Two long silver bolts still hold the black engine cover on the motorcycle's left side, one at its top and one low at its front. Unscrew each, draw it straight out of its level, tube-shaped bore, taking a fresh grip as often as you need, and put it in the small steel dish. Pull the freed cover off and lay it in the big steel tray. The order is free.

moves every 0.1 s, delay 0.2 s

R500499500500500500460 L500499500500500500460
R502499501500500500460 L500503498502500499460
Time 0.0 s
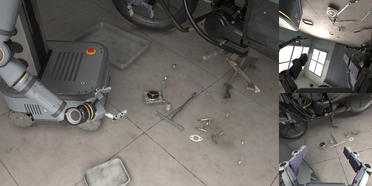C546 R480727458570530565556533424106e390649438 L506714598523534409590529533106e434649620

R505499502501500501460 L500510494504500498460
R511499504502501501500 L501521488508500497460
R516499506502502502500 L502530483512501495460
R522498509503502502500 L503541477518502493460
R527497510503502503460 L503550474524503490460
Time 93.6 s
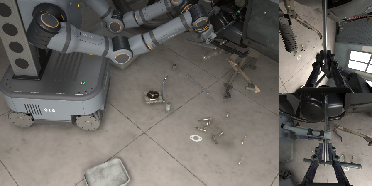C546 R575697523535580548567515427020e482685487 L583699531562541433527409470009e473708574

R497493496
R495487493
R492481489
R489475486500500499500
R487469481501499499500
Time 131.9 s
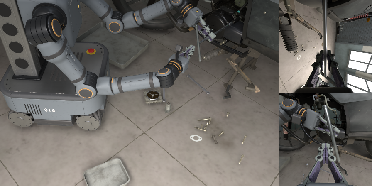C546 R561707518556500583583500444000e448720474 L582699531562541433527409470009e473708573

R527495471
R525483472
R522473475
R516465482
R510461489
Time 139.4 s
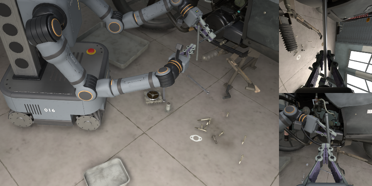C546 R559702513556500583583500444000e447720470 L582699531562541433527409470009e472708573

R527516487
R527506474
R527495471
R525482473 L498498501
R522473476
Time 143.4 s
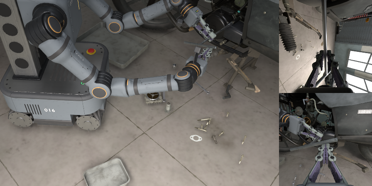C546 R576698505556500583583500444000e464710464 L582698530562540433527408471010e472708573

R476478525 L500500500
R475487524
R483500508
R492512489 L499499499
R494525477
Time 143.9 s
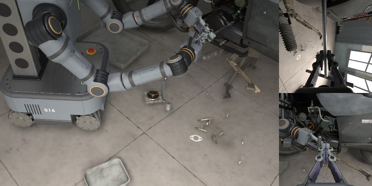C546 R568686513557500582582500443000e460714470 L582698531562540433527409470010e472709573

R489532477
R481531493
R477528510
R479526523 L500498500
R487527528
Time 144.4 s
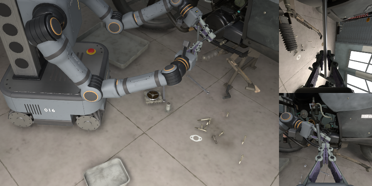C546 R563695507556500583583500444000e453717465 L582699530563541433527409470009e472709573

R501527527
R515526521
R524521504
R527515487
R528506474
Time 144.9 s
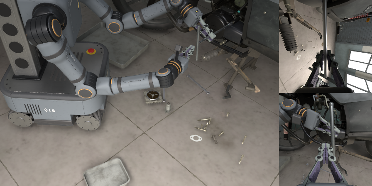C546 R560707517556500583583500444000e448720474 L582699531563541434527409470009e472709573

R527495471
R525483473
R521473476
R516465483 L498499501
R509460489
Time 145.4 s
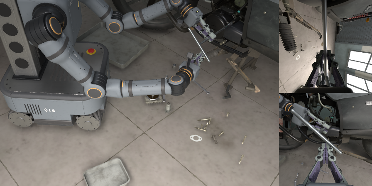C546 R572710509556500583583500444000e459714467 L582698530563540433527408471010e472708573

R501458498
R495458505
R487462514
R481468520
R476478525
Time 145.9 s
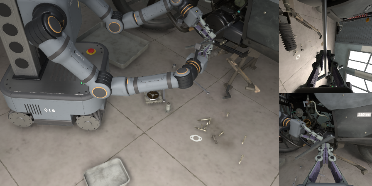C546 R575694505556500583583500444000e464710464 L582698530562540433527408471010e472709573

R475486526
R481493520
hold
hold
hold
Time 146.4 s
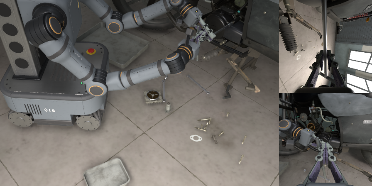C546 R567685515557500582582500443000e459714471 L582698531562540433527408470010e472709573

hold
R493502506
R488505513
R484509517
R485511514
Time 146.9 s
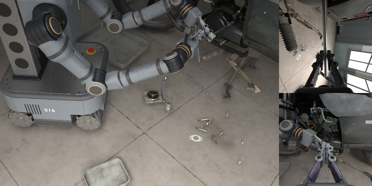C546 R566685516556500583583500444000e458715472 L582699531562541433527409470009e472709573

R488506500
R490499483
R488499470 L499497499
R485504466 L498497498
R485509473 L496498496
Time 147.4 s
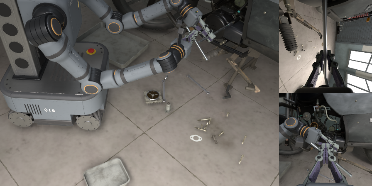C546 R560688518556500583583500444000e453718475 L582699530562541433527409470009e472709573

R487511481 L494498495
R491510490 L493498495
R494508494 L494498495
hold
R498501499 L498497498
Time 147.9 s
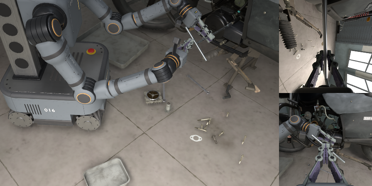C546 R555692508556500583583500444000e447720464 L580699529562541433528409470009e471709572

hold
hold
L499498501
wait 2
L499499501
R500499501
L499499501
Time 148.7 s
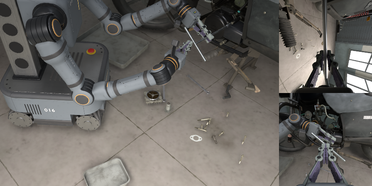C546 R554693507556500583583500444000e446721464 L579699528562541433528409470009e471710571

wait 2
R498499498500499500500 L495499499
R496499496500498500500 L490501498
R493499492500496500500 L482503496
R490498490500495500500 L477504495499500499500
R488499490500493500500 L472508498
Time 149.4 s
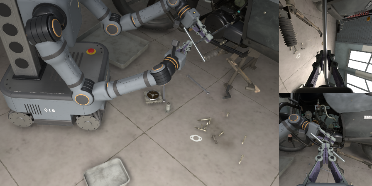C546 R554693507555500583583500445000e446721463 L578699528562541433528409470009e469711571

R487500491500492500500 L469512504498500498500
R487502496500491500500 L470516512498500498500
R487502500500491500500 L472518518498500498500
R487504508500491500500 L475518522498500498500
R488505513500491499500 L476519524498500498500
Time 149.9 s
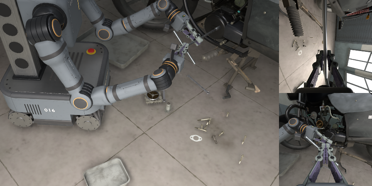C546 R549693503547500588588500453000e446720456 L567704529564538433526408472009e458718570

R489506517500491499500 L477519525498499498500
R489506519500491500500 L477519525498499498500
R488506520500491500500 L476519524498499497500
R488506520500491500500 L476519524498499497500
R488507520500492500500 L479519526498499498500
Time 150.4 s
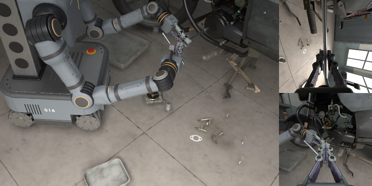C546 R544696508535500594594500465000e447720459 L556712539565535433524406475009e444723583

R489507520500492500500 L484518527498499498500
R489507520500491500500 L496513527
R489507519500491500500 L508507525499500499500
R489506518500491500500 L517501520
R489506517500492500500 L519498516
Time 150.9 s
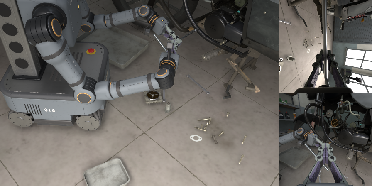C546 R539699517523499597597500477000e448720466 L548720550567530432521405478009e432723599

R491505515500493500500 L515498511
R492504512499494500500 L511498508
R494503509
R496501506500497500500
hold
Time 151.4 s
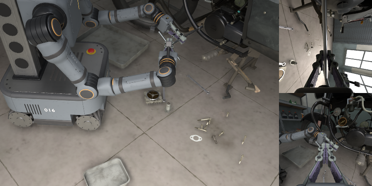C546 R535702524512499599599500488000e449720471 L555721556567530432520405478009e438720604

hold
R499499500
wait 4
L500498499
hold
hold
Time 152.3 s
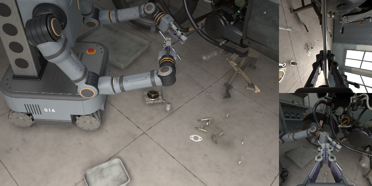C546 R534703526509500600600500491000e450719473 L556721557567530432520405478009e439720604

hold
R500504500
R501510500
R502519499500501500500
R504525498
R505533498499502500500 L501498501
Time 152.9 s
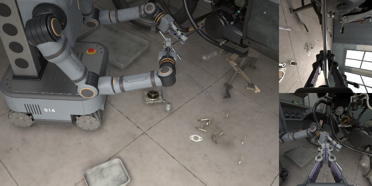C546 R534704526509500600600500491000e449719473 L556721557567530432520405478009e439720603

R506539498 L502498503
R506543497499502500500 L502498504
R506543497500502499500 L502498504
R506543497500502499500
R508542499499502500500
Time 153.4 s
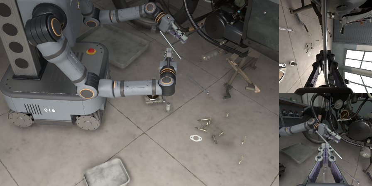C546 R537719525511500599599500489000e449720472 L557721557567530432520405478009e439720604

R512536505499502500500
R517528511
R519516516
R518508516499501500500
R515502514
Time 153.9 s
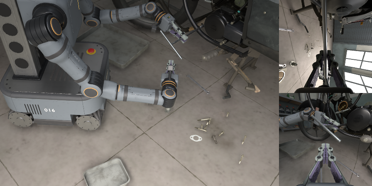C546 R541736526513499599599500487000e455717471 L557721558567530432520405478009e440720604

R511500510
R507499506
hold
hold
hold
